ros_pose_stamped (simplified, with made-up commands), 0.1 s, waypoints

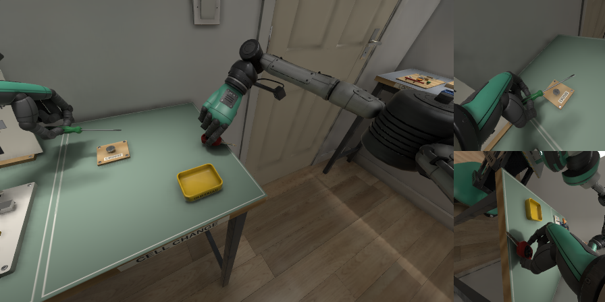R 587 -88 885, 21 37 -90, -88 48 0, 20, tips 16 22 124, 16 69 125, 6 45 63, -10 43 56, -22 41 51. L 592 232 932, -4 -22 -98, -98 18 0, 2, tips 18 -34 106, 18 -58 108, 6 -44 67, -10 -41 60, -21 -38 55. Base. Head -14 27. Camera 203 -22 1187, 71 -21 -67, -23 -97 6
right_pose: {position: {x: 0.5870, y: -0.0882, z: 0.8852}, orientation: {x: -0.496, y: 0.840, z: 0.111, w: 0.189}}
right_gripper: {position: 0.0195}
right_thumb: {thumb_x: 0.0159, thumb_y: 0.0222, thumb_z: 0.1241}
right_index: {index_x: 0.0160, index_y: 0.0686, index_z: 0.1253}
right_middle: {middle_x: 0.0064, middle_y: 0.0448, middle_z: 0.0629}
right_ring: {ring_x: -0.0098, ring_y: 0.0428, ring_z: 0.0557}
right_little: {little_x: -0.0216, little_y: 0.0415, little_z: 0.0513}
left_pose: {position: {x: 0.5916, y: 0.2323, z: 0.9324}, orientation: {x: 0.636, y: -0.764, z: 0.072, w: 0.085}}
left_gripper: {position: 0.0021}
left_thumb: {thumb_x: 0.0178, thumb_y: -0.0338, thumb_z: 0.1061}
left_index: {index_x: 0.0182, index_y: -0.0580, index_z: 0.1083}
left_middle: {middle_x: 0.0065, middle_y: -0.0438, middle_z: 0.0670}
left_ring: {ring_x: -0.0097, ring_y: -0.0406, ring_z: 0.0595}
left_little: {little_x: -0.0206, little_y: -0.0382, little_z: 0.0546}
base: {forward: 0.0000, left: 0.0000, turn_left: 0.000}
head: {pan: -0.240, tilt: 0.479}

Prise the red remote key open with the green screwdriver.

right_pose: {position: {x: 0.5844, y: -0.0827, z: 0.8735}, orientation: {x: -0.526, y: 0.822, z: 0.117, w: 0.186}}
right_gripper: {position: 0.0044}
right_thumb: {thumb_x: 0.0181, thumb_y: 0.0441, thumb_z: 0.1181}
right_index: {index_x: 0.0182, index_y: 0.0473, index_z: 0.1188}
right_middle: {middle_x: 0.0064, middle_y: 0.0448, middle_z: 0.0628}
right_ring: {ring_x: -0.0100, ring_y: 0.0427, ring_z: 0.0557}
right_little: {little_x: -0.0212, little_y: 0.0415, little_z: 0.0514}
left_pose: {position: {x: 0.6219, y: 0.1599, z: 0.9191}, orientation: {x: 0.589, y: -0.802, z: 0.062, w: 0.081}}
left_gripper: {position: 0.0000}
left_thumb: {thumb_x: 0.0181, thumb_y: -0.0411, thumb_z: 0.1024}
left_index: {index_x: 0.0193, index_y: -0.0499, index_z: 0.1039}
left_middle: {middle_x: 0.0064, middle_y: -0.0438, middle_z: 0.0675}
left_ring: {ring_x: -0.0097, ring_y: -0.0403, ring_z: 0.0599}
left_little: {little_x: -0.0200, little_y: -0.0381, little_z: 0.0547}
head: {pan: -0.231, tilt: 0.476}
